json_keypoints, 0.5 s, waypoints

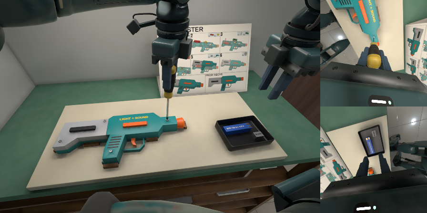R 317 -394 221, 0 0 -100, -98 20 0, 30. L 432 -165 225, 1 -1 -100, 74 -67 1, 29. Base. Head -19 43. Camera 108 -27 459, 69 -24 -68, -33 -95 0
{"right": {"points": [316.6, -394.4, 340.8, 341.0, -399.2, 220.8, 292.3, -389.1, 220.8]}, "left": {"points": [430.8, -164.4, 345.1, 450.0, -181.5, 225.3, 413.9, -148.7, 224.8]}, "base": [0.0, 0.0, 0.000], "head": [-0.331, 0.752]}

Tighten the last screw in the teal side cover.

{"right": {"points": [316.8, -394.5, 341.1, 341.2, -399.3, 221.1, 292.5, -389.1, 221.1]}, "left": {"points": [430.8, -164.0, 339.5, 439.2, -171.9, 219.6, 424.4, -157.9, 219.4]}, "base": [-0.1, 0.1, 0.000]}
